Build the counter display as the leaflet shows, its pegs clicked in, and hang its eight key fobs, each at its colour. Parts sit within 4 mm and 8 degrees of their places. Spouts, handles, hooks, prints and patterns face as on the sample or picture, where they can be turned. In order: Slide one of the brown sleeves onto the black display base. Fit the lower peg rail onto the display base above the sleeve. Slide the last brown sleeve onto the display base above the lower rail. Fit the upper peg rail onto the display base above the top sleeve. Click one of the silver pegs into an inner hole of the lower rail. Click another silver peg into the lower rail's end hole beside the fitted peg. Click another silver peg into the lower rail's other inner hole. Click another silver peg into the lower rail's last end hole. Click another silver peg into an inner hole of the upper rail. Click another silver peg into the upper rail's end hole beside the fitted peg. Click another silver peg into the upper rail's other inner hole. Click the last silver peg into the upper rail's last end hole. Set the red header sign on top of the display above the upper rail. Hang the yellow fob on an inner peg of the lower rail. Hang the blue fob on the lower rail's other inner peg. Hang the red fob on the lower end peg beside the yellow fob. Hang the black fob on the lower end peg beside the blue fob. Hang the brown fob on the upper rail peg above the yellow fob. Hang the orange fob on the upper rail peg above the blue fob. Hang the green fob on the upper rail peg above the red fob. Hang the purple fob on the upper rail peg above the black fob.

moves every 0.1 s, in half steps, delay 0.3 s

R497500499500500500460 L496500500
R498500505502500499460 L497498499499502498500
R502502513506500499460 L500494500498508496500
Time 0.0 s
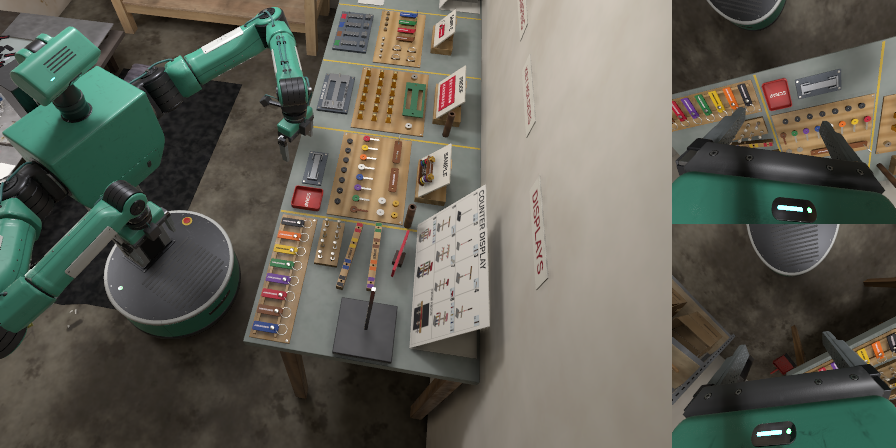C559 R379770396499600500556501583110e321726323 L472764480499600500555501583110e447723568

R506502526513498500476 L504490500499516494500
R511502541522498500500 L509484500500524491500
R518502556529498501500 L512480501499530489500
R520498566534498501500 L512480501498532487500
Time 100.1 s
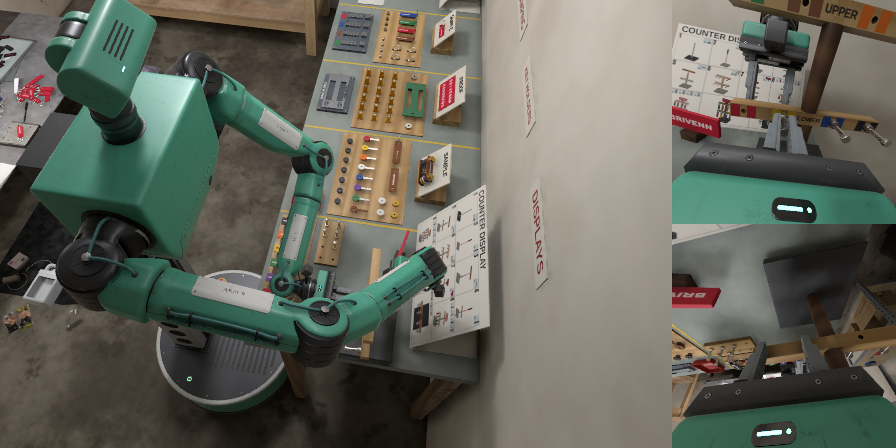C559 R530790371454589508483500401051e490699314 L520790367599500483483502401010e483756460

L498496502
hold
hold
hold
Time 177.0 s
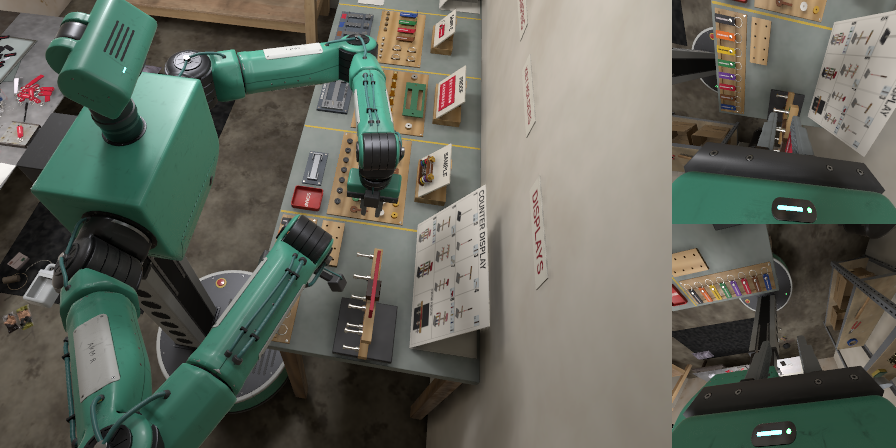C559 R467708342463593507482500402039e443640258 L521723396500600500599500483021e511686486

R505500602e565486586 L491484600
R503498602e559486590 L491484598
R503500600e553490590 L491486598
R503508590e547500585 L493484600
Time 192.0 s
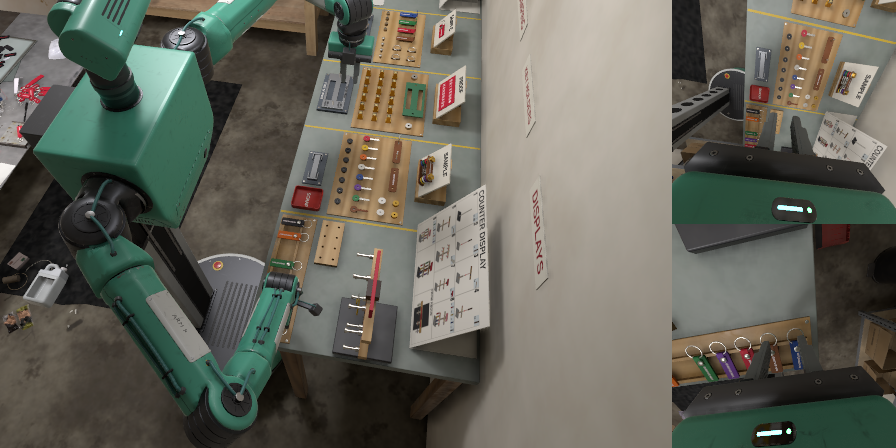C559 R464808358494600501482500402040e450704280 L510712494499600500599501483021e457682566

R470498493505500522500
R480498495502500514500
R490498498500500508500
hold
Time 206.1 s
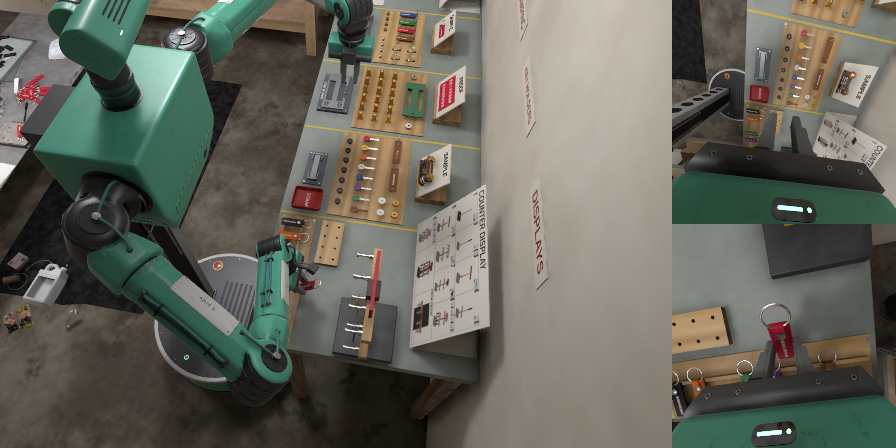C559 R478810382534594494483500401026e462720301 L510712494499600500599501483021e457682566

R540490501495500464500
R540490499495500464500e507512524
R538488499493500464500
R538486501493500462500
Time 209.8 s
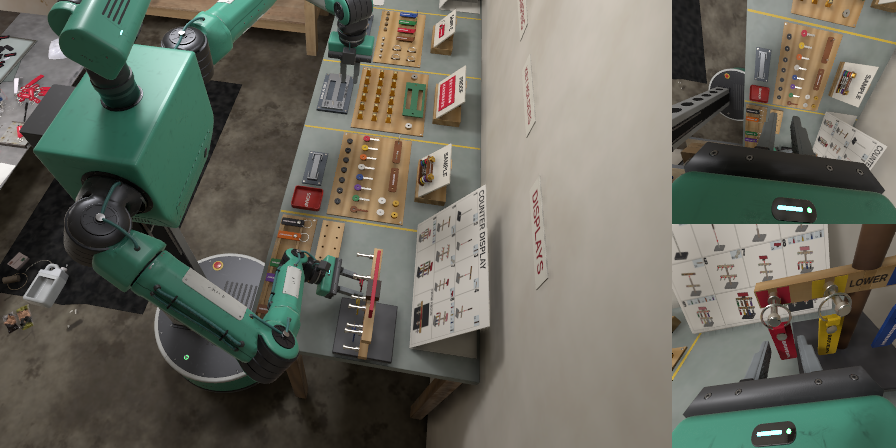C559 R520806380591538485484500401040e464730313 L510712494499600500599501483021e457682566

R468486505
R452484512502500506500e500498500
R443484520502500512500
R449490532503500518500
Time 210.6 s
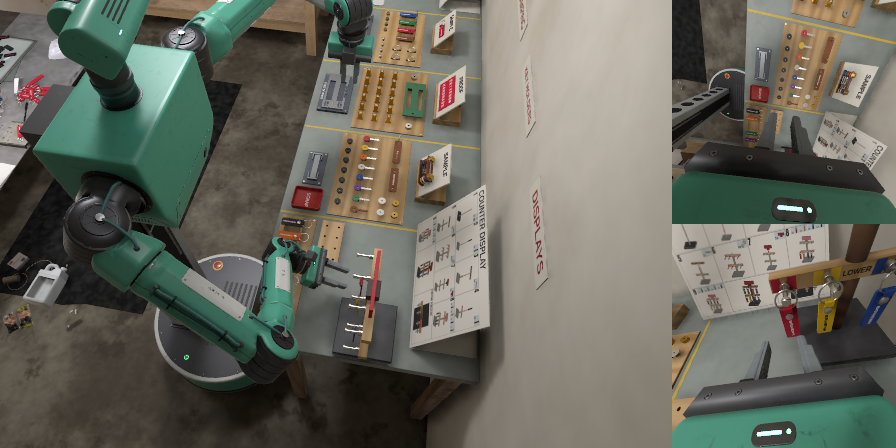C559 R507803387586549486484500401040e464730313 L509712494499600500599501483021e457682566

R467506547507500534500
R465506547507500534500
R465506547505500534500e515498528
R465506547505500536500
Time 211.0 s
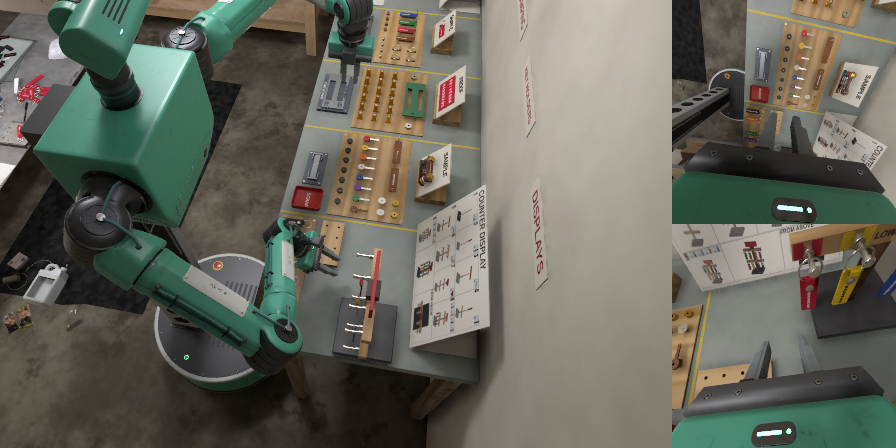C559 R501805398570570488484500401040e466731317 L510712494499600500599501483021e457682566

R467504547507500536500
R465504547507500534500
R463504547505500534500
R463504547505500536500
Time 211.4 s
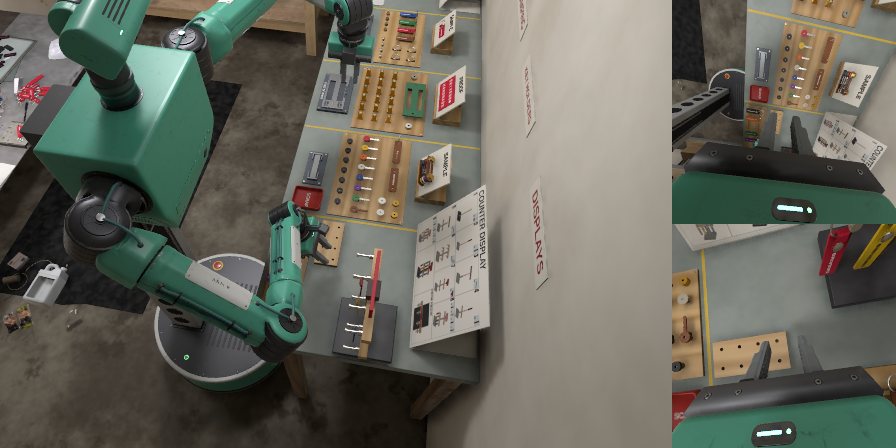C559 R493806408549587492483500401040e468732323 L510712494499600500599501483021e458682566

R465502547507500536500
R465502547507500534500
R463502545505500534500
R463500547505500534500
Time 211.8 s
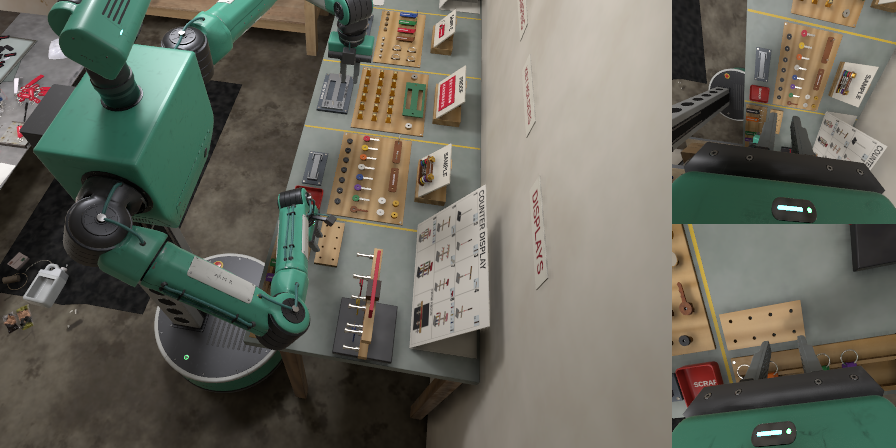C559 R486808419524597496483500401040e470734330 L510712494499600500599501483021e458682566

R463500547507500536500
R463500547507500536500
R465498547505500534500
R465498545505500532500
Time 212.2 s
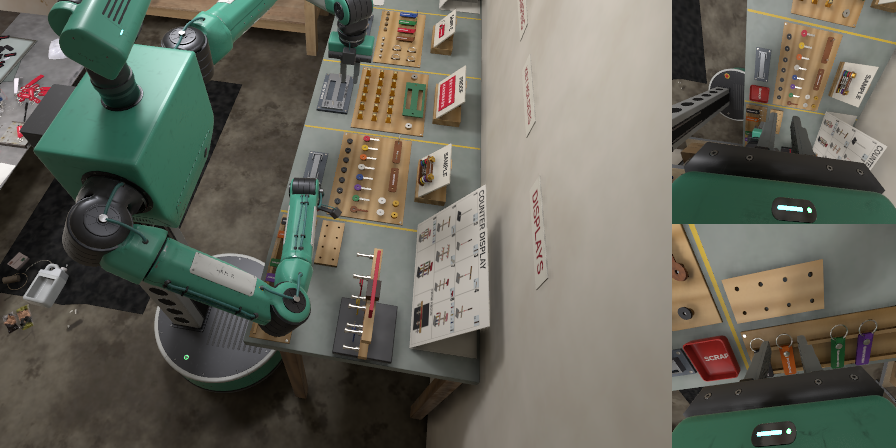C559 R478808430497600500483500401040e470737338 L510712494499600500599501483021e458682566

R467498541507500530500
R477498531505500522500
R487498516502500514500
R492498506
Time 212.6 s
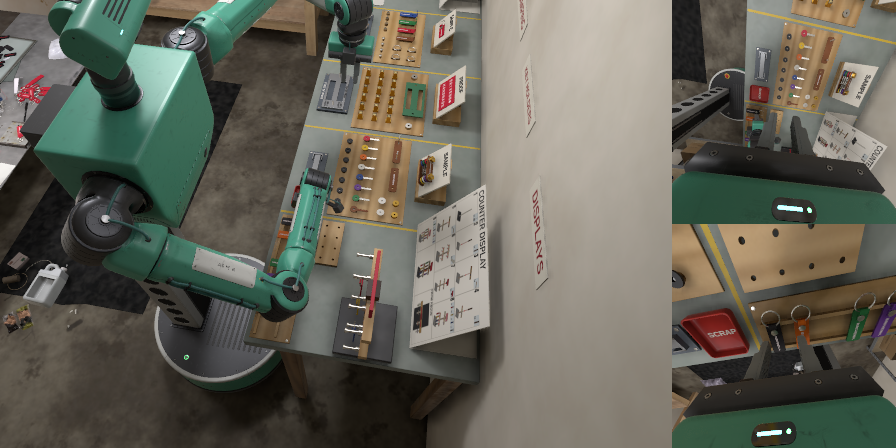C559 R471808441471596505483500401040e468741348 L510712494499600500599501483021e458682566

hold
hold
hold
R494508500
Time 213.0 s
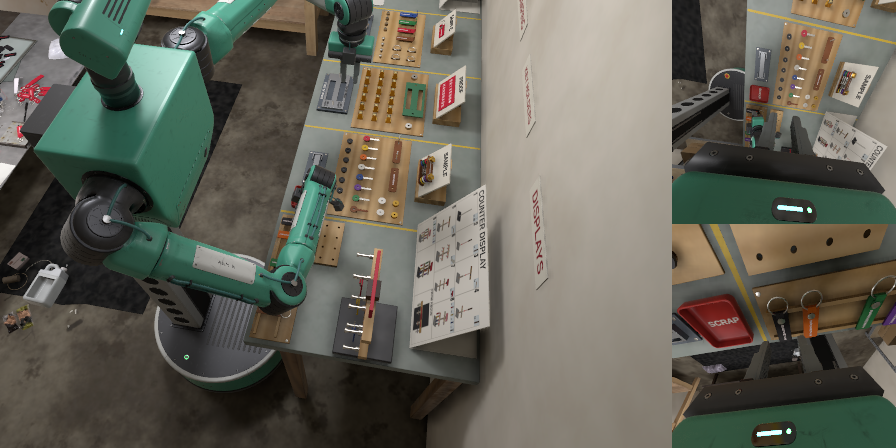C559 R469808445463593506483500402040e467743352 L510712494499600500599501483021e458682566

R490520500
R482536501
R478546503
R478546503
R482538503
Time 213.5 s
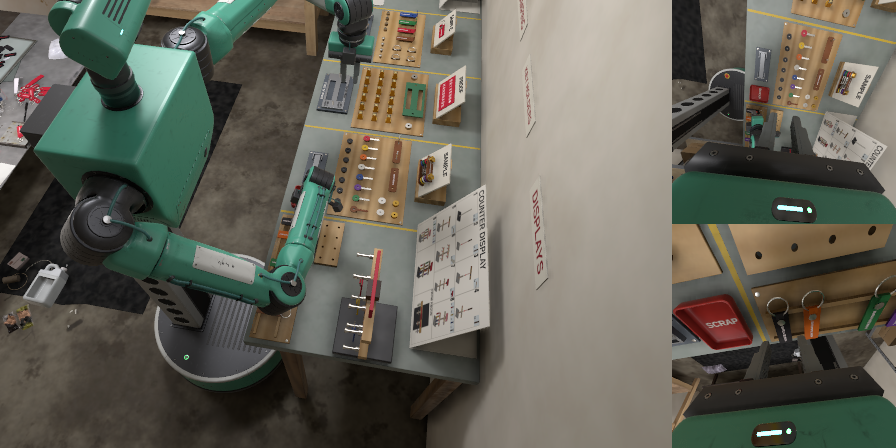C559 R468811445463593506483500402040e466744352 L510712494499600500599501483021e458682566

R488522500
R494512500
hold
hold
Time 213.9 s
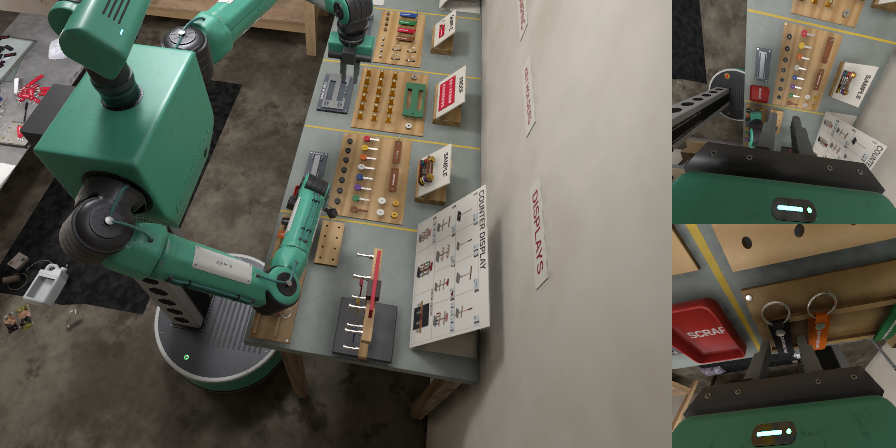C559 R464820446463593506483500401040e462749354 L510712494499600500599501483021e458682566

R498498498500500500460
hold
hold
hold
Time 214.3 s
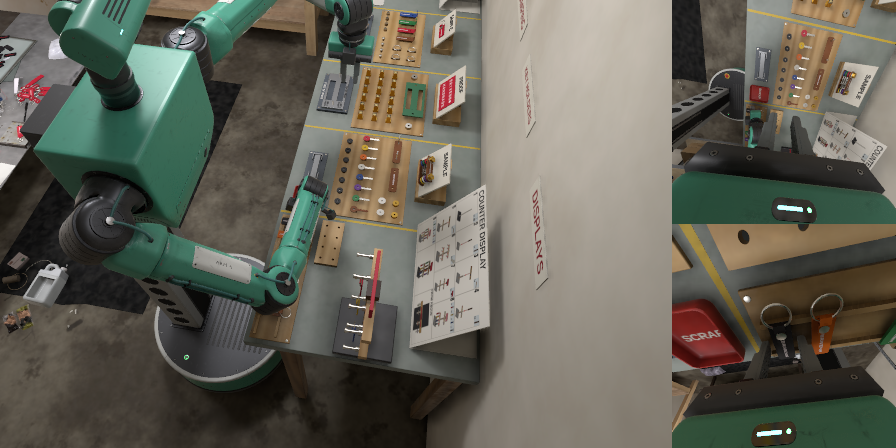C559 R463822446463593506483500401040e461749355 L510712494499600500599501483021e458682566

R498494498
R498480498
R500464494500500498500
R503456478500500492500e519476473
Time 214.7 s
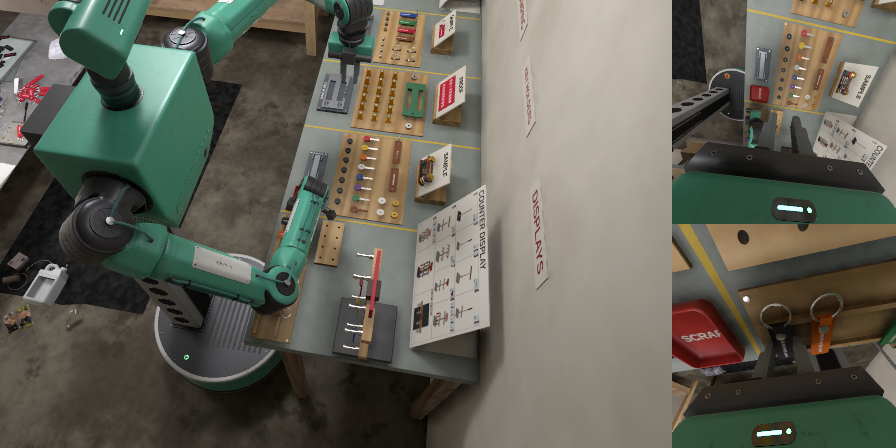C559 R463822446463593506483500402026e461749355 L510712494499600500599501483021e458682566

R509456460497500484500
R518470435495500476500
R521488417493500470500
R525496409493500466500
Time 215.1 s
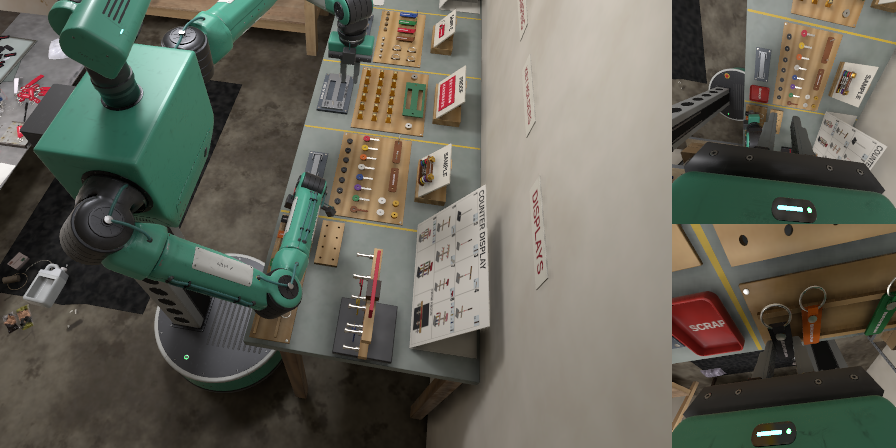C559 R464815443467594506483500402026e464747351 L510712494499600499599501483021e458682566

R527496409495500464500
R527496409495500464500
R527494409493500464500
R525494409493500464500
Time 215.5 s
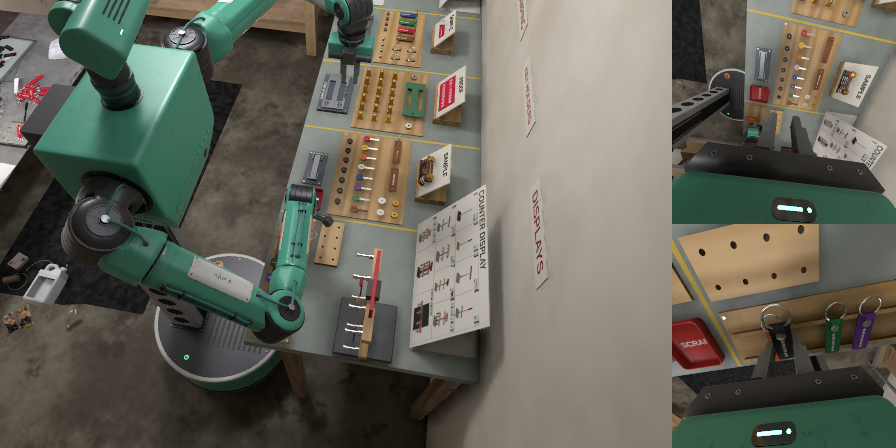C559 R470812425490600502483500402026e466741336 L510712494499600500599501483021e458682566

R525494409493500464500
R525494409493500464500
R527492409493500464500
R527492407493500464500
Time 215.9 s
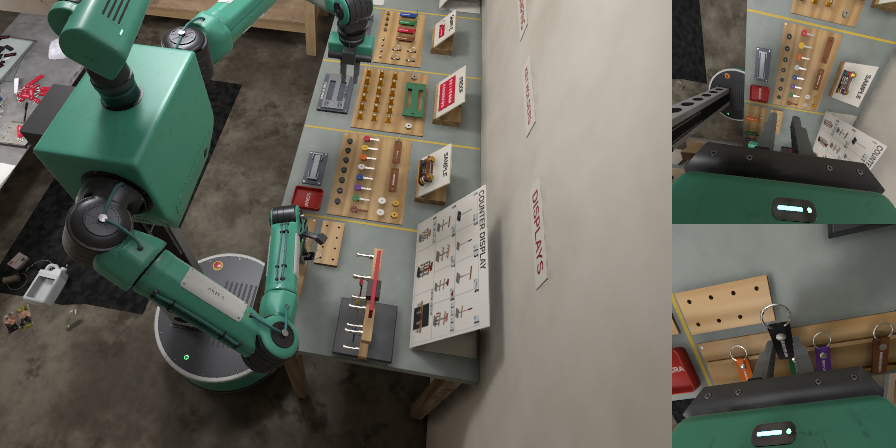C559 R476811405518598497483500401026e464735318 L510712494499600500599501483021e457682566

R525492407493500464500
R525490409495500462500
R525490409495500462500
R523490409493502464500
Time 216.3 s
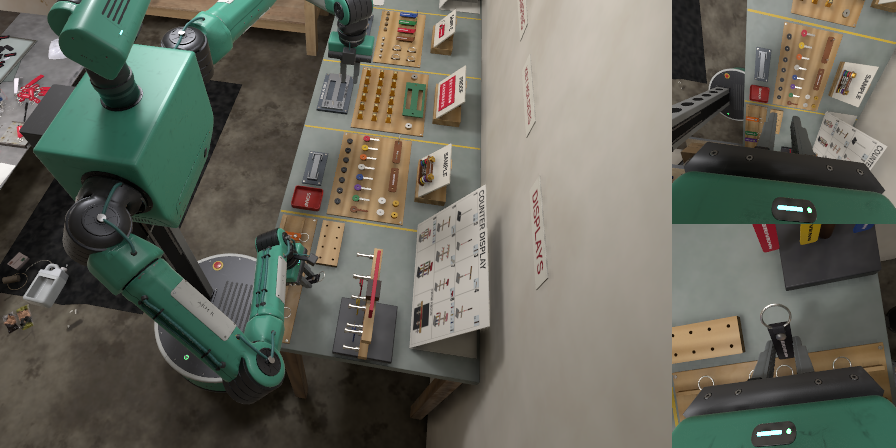C559 R482809385544590492483500401026e458730303 L510712494499600500599501483021e457682566

R523490411493500464500
R523488409493500464500e456480451
R523488409495500462500e457480455
R525486409495500462500
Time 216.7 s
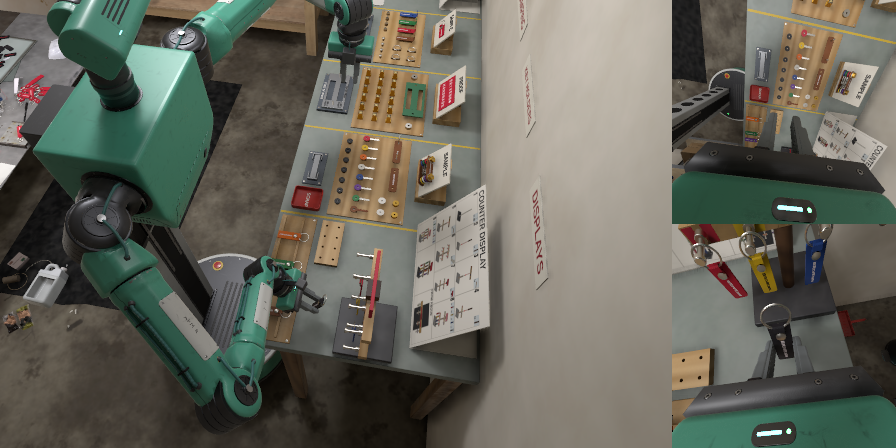C559 R488807364567574488483500402026e448727289 L510712494499600500599501483021e457682566

R523488411493500464500
R528488423493500470500
R534490437495500476500
R535494461498500486500
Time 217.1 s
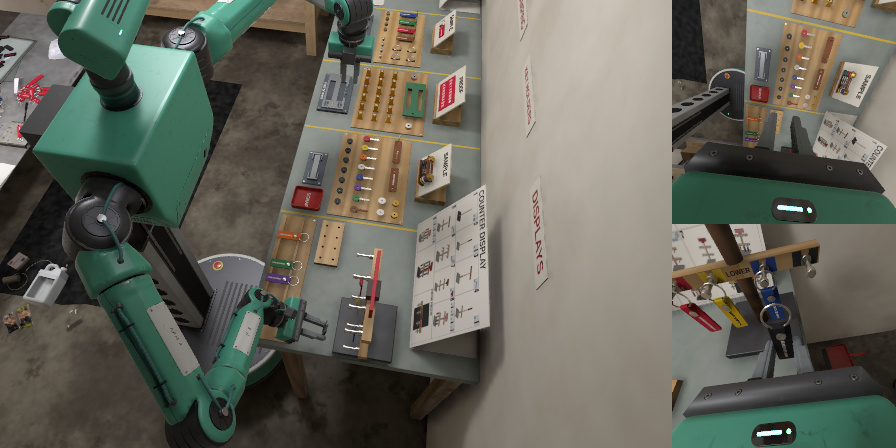C559 R493805344584552485483500401026e437723279 L510712494499600500599501483021e457682566

R531498483500500494500
R518498495
R504498500
hold
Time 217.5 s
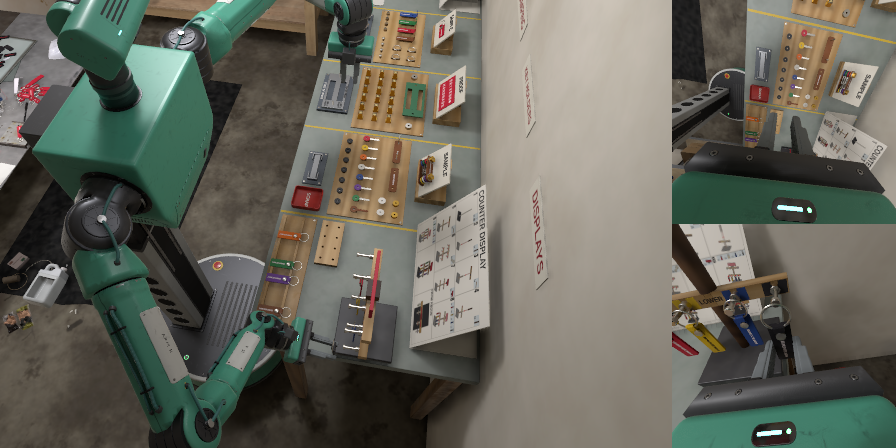C559 R501804333591538484483499401026e432721274 L510712493499600500599501483021e457682566

hold
R510498498e514494506
R522498495498500500500
R530498495
